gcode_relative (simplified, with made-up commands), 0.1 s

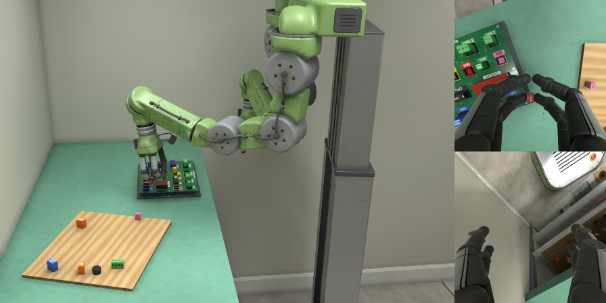R 189 -439 44, 0 0 -100, 50 87 0, 126, tips 18 -74 147, 18 74 147, -18 74 147, -18 -74 147. L 480 7 84, -17 3 -99, 16 99 0, 2, tips 18 11 145, 18 -7 144, -18 -12 145, -18 13 145. Base. Camera 182 1585 805, 4 -93 -37, -100 -5 2

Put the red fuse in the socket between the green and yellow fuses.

T2 G91 G1 X-5.4 Y-15.2 Z0.5 A0.8 B0.9 C-9.2 S0.0
T2 M100 (thumb) 0.0 -3.8 -1.7
T2 M100 (index) 0.0 5.4 -2.3
T2 M100 (middle) 0.0 4.5 -1.9
T2 M100 (ring) 0.0 -4.7 -2.2
